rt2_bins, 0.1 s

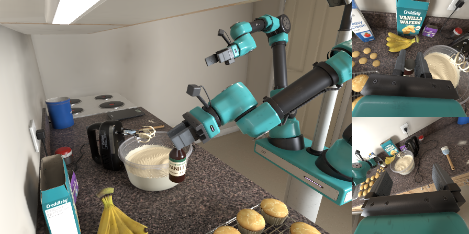R 449 -241 379, 95 7 -31, 0 -97 -22, 94. L 803 140 227, 89 -9 -45, -10 -100 1, 24. Camera 991 590 467, -36 -87 -35, -92 39 -2

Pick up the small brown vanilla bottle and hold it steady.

0 128 128 128 128 128 128 0 115 133 116 128 131 136 254
